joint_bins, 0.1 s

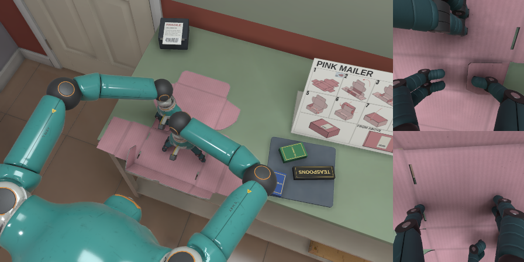R joints 86 40 -72 97 77 -85 -15, 462 -55 17, 0 0 -100, 1 100 0, 126, tips 0 -74 146, 12 73 147, -12 73 147. L joints 108 31 -104 70 111 -59 -37, 551 15 19, -1 -12 -99, 3 99 -12, 43, tips 0 31 130, 12 -30 131, -12 -30 131. Torso joints 448. Base. Camera 10 -302 1232, 41 17 -90, 35 -94 -2

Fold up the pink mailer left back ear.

128 128 128 128 128 128 128 232 128 128 128 128 128 128 128 129 128 128 128 128 128 128 128 128 91 128 128 128 128 128 128 128 128 128 128 128 128 128
